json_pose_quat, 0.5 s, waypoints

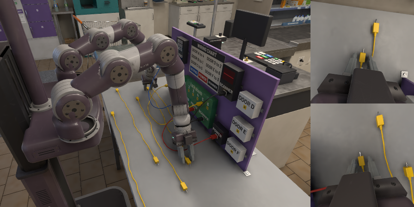R 449 -247 867, -1 -42 -91, -100 3 0, 33. L 509 408 867, 4 42 -91, 99 -10 0, 34. Base. Camera 107 -747 1537, 31 78 -55, 93 -37 0
{"right": {"position": [0.449, -0.247, 0.867], "rotation": [0.152, 0.680, -0.702, 0.149], "gripper": 0.033}, "left": {"position": [0.509, 0.408, 0.867], "rotation": [0.146, -0.725, -0.653, -0.161], "gripper": 0.034}, "base": [0.000, 0.000, 0.000]}

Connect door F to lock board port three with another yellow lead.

{"right": {"position": [0.449, -0.255, 0.871], "rotation": [0.150, 0.688, -0.694, 0.151], "gripper": 0.020}, "left": {"position": [0.509, 0.408, 0.863], "rotation": [0.148, -0.726, -0.652, -0.158]}}
